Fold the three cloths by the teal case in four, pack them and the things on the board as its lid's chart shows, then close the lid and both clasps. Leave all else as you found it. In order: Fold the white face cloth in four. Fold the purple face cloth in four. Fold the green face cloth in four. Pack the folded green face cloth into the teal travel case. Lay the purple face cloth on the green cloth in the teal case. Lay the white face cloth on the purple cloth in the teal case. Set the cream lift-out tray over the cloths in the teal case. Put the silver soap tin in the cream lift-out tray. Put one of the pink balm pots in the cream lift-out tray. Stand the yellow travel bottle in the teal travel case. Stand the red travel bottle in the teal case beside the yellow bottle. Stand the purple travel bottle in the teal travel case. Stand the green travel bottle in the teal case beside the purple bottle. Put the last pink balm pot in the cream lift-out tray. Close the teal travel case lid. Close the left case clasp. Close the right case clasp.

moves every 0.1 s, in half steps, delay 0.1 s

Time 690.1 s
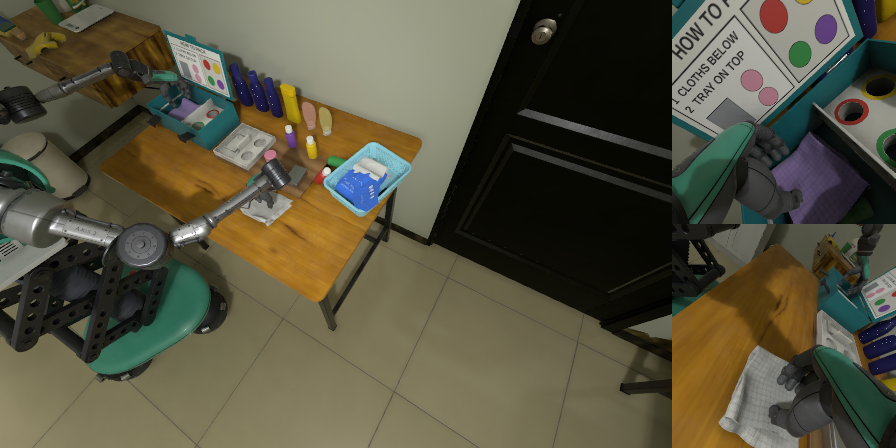C560 R429699386500600500422500563028t515526624i521568625m504568626r488569622l472570609e388645321 L336682503502600503434503425049t515485625i521421625m504421626r487422622l473420609e239644453

R500500500 L472432488504510495500l500499500e459482515
L471446488504514495500
R500500500 L464458487503520493500
L458468486504524491500
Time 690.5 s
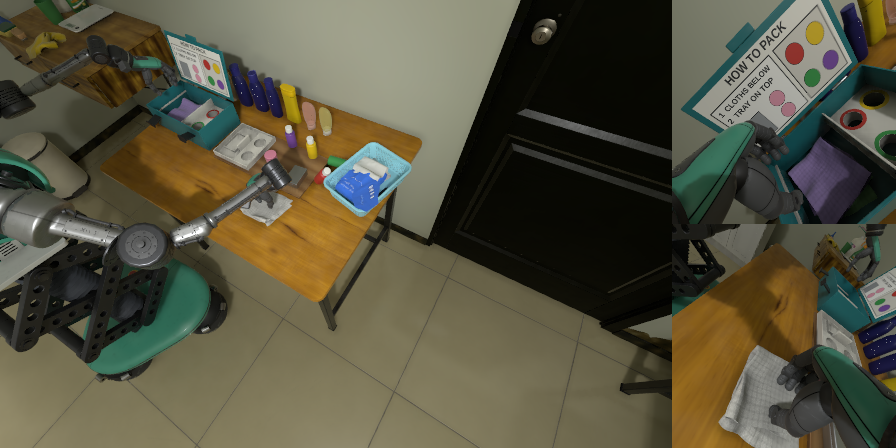C560 R430700386500600500422500563028t515526624i521568625m504568626r488569622l472570609e388645321 L331670501505600506429508430050t515486625i521421625m504421626r487420621l473418609e232642455

L449472487505528489500
R500500500 L441474486505530489500
L437476484505530489500
L433480483505530489500
